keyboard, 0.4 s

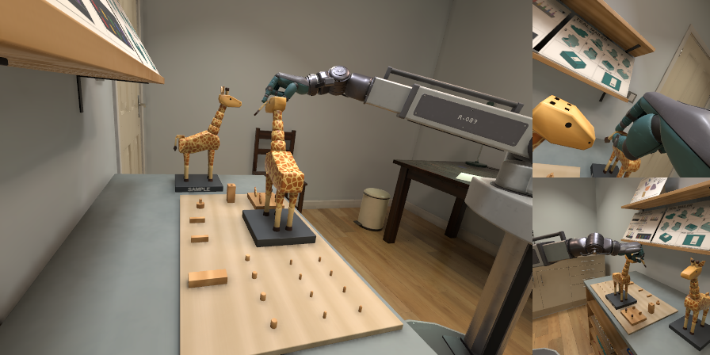R 5 14 854, -62 77 -17, -79 -60 12, 0, tips 15 41 121, 17 57 121, 7 33 71, -8 29 64, -17 31 56. Camera 354, 3 28 96, 100 -10 0

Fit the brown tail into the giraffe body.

> d27 r69 s24 k2 j6
